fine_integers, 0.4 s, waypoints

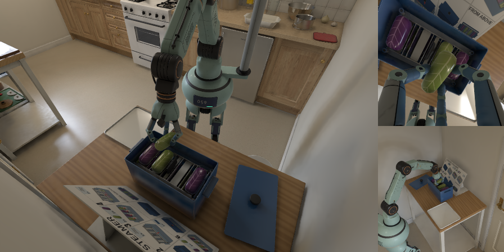R 588 -110 221, 27 -5 -96, -41 -91 -7, 46, tips 0 -33 146, 26 16 146, -26 16 146. Base. Camera 1013 41 750, -68 -10 -72, -15 99 0
58814,-10951,22059,-30317,6615,-4386,4631,0,-3297,14638,2576,1624,14591,-2555,1581,14560,0,0,0

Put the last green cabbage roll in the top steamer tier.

64497,-5959,20960,-30390,6506,-692,3167,0,-2823,14510,2424,1305,14501,-2553,1280,14559,-17,0,0
